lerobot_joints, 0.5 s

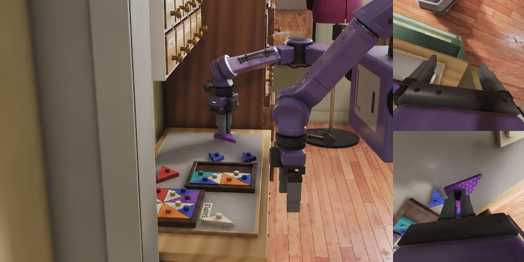R joints 94 65 83 103 -56 -105 -65, 499 -317 86, 0 0 -100, -70 -72 0, 15. L joints 168 17 -6 129 -13 -46 21, 390 310 125, 0 0 -100, 0 100 0, 94. Torso joints 709. Base. Camera 612 1492 666, -1 -95 -31, -100 2 -2
{"right_j1.pos": 93.6, "right_j2.pos": 65.4, "right_j3.pos": 83.4, "right_j4.pos": 103.3, "right_j5.pos": -56.5, "right_j6.pos": -104.8, "right_j7.pos": -64.9, "right_grip.pos": 15, "left_j1.pos": 168.0, "left_j2.pos": 17.3, "left_j3.pos": -6.3, "left_j4.pos": 128.6, "left_j5.pos": -12.6, "left_j6.pos": -46.1, "left_j7.pos": 21.4, "left_grip.pos": 100, "t1.pos": 709.3, "forward.pos": 0.0, "left.pos": 0.0, "turn_left.pos": 0.0}

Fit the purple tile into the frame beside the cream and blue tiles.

{"right_j1.pos": 90.3, "right_j2.pos": 54.9, "right_j3.pos": 87.2, "right_j4.pos": 109.9, "right_j5.pos": -57.5, "right_j6.pos": -106.3, "right_j7.pos": -101.9, "right_grip.pos": 13, "left_j1.pos": 168.0, "left_j2.pos": 17.3, "left_j3.pos": -6.3, "left_j4.pos": 128.6, "left_j5.pos": -12.6, "left_j6.pos": -46.2, "left_j7.pos": 21.4, "left_grip.pos": 100, "t1.pos": 709.0, "forward.pos": 0.1, "left.pos": 0.0, "turn_left.pos": 0.0}
